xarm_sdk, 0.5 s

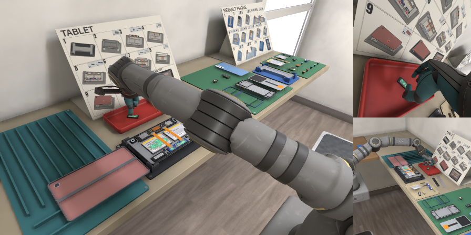R 684 3 877, 0 0 -100, 69 -72 0, 11, tips 14 23 90, 14 57 92, 5 36 62. Base. Camera 127 355 1303, 58 -58 -57, -69 -72 4
arm.set_servo_cartesian([683.6, 3.3, 877.1, -180.0, 0.2, 43.6])
arm.set_gripper_position(116)
arm.move_thumb(14.3, 22.8, 90.3)
arm.move_index(14.2, 56.6, 91.7)
arm.move_middle(5.1, 36.3, 62.3)
base.move(0.0, 0.0, 0.0)

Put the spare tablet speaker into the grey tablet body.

arm.set_servo_cartesian([640.9, -52.9, 896.4, -180.1, 0.2, 49.2])
arm.set_gripper_position(119)
arm.move_thumb(14.4, 22.6, 90.4)
arm.move_index(14.5, 56.0, 91.6)
arm.move_middle(5.1, 36.3, 61.7)
base.move(0.0, -0.1, 0.0)
